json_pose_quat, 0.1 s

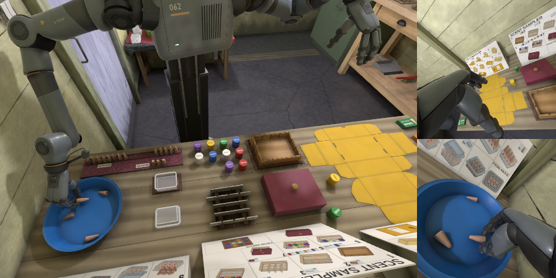R 370 -568 853, -1 1 -100, 93 -38 -1, 3, tips 17 33 124, 25 61 125, 6 44 70, -13 40 63. L 371 420 1226, 1 0 -100, -98 -17 -1, 96, tips 17 13 122, 29 -106 123, 6 -107 125, -18 -107 121. Base. Camera 796 -207 1551, -59 21 -78, 35 94 -1
{"right": {"position": [0.370, -0.568, 0.853], "rotation": [0.006, -0.829, -0.559, 0.001], "gripper": 0.003, "thumb": [0.017, 0.033, 0.124], "index": [0.025, 0.061, 0.125], "middle": [0.006, 0.044, 0.070], "ring": [-0.013, 0.040, 0.063]}, "left": {"position": [0.371, 0.420, 1.226], "rotation": [0.004, -0.766, 0.643, -0.002], "gripper": 0.096, "thumb": [0.017, 0.013, 0.122], "index": [0.029, -0.106, 0.123], "middle": [0.006, -0.107, 0.125], "ring": [-0.018, -0.107, 0.121]}, "base": [0.000, 0.000, 0.000]}

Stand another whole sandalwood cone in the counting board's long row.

{"right": {"position": [0.362, -0.555, 0.881], "rotation": [0.006, -0.833, -0.553, 0.001], "gripper": 0.000, "thumb": [0.018, 0.037, 0.123], "index": [0.025, 0.058, 0.124], "middle": [0.006, 0.043, 0.071]}}
